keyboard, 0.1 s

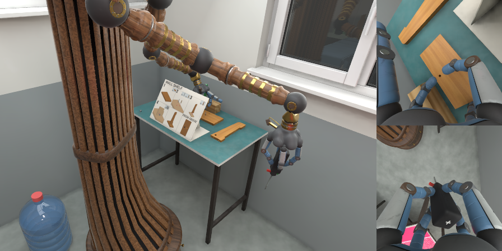R 417 696 907, 0 100 0, 94 0 -33, 34, tips 0 -28 176, 31 -8 178, 13 26 176, -21 9 175. L 183 882 1786, 41 83 -37, -67 0 -74, 26, tips 0 23 163, 143 0 160, 0 -22 163, -147 0 157. Base. Camera 964, 2 50 86, 100 -5 0

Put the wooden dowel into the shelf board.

R> x15 L> x1
